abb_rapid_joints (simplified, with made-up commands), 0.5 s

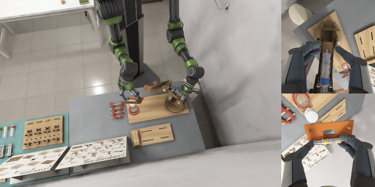R joints 20 -12 138 -29 -111 -58, 411 -381 1112, 61 -15 -78, 69 59 42, 62, tips 0 -43 145, 12 37 146, -12 36 146. L joints -25 25 81 25 -74 140, 594 -65 1028, 0 1 -100, 43 -90 -1, 37, tips 0 28 145, 12 -27 146, -12 -27 146. Torso joints 780. Base. Camera 721 -547 2096, -29 23 -93, 64 77 -1
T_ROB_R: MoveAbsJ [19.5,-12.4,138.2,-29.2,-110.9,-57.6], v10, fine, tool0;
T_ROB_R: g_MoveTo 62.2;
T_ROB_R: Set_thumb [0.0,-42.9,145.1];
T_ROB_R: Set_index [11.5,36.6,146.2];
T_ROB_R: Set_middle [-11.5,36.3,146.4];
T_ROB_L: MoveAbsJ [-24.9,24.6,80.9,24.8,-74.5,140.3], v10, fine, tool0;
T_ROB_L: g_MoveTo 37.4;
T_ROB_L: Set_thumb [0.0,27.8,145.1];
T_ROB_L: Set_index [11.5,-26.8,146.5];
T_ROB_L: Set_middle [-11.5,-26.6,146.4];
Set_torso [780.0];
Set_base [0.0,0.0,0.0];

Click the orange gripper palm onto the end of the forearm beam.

T_ROB_R: MoveAbsJ [7.4,-16.2,136.8,-34.4,-108.6,-76.4], v150, fine, tool0;
T_ROB_R: g_MoveTo 47.4;
T_ROB_R: Set_thumb [0.0,-29.1,143.5];
T_ROB_R: Set_index [11.5,25.2,144.4];
T_ROB_R: Set_middle [-11.5,24.8,144.6];
T_ROB_L: g_MoveTo 37.6;
T_ROB_L: Set_thumb [0.0,27.9,145.0];
T_ROB_L: Set_index [11.5,-26.9,146.4];
T_ROB_L: Set_middle [-11.5,-26.8,146.3];
Set_base [0.1,0.1,0.0];
